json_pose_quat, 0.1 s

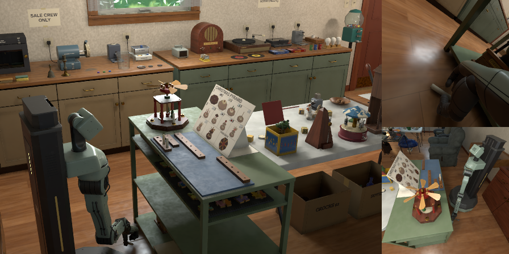R 412 448 16, 0 0 -100, 77 63 0, 12, tips 22 34 129, 23 78 130, 8 52 90, -13 48 80. Base. Camera -416 -1707 1772, 47 79 -38, 86 -51 1
{"arm": {"position": [0.412, 0.448, 0.016], "rotation": [0.001, -0.428, -0.904, 0.001], "gripper": 0.012, "thumb": [0.022, 0.034, 0.129], "index": [0.023, 0.078, 0.130], "middle": [0.008, 0.052, 0.090], "ring": [-0.013, 0.048, 0.080]}, "base": [0.000, 0.000, 0.000]}

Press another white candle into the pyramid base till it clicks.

{"arm": {"position": [0.411, 0.447, 0.010], "rotation": [0.001, -0.424, -0.906, 0.001], "thumb": [0.022, 0.033, 0.128], "middle": [0.008, 0.053, 0.090], "ring": [-0.014, 0.048, 0.080]}}
